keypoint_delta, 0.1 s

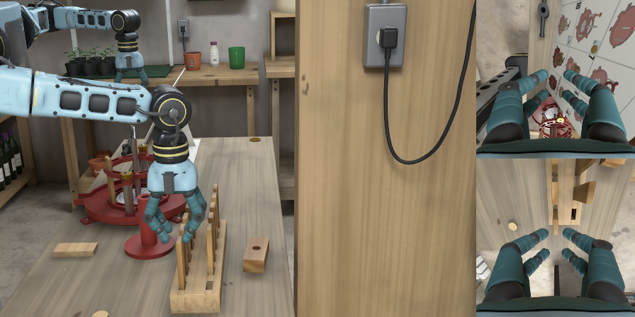R -119 433 867, 0 100 0, 100 0 -2, 20, tips 18 -18 131, 19 18 131, -19 18 131, -19 -18 131. L -336 365 1669, 0 100 0, 99 0 17, 21, tips 18 19 131, 19 -18 131, -19 -19 131, -19 19 131. Base. Camera 596, -1 33 94, 100 3 0

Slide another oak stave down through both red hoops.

R500513500496500500505500500i500500500m500500500r500500500 L500500500504500501496500499t500500500i500500500m500500500r500501500 B500500500
